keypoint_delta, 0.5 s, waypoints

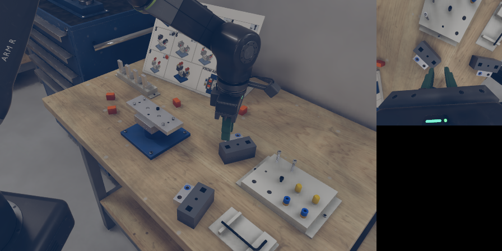R 94 476 567, -1 100 0, -32 0 -95, 26. Base. Camera 1386, 0 63 78, 100 1 0

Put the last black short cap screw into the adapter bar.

R590529437467499498539500504
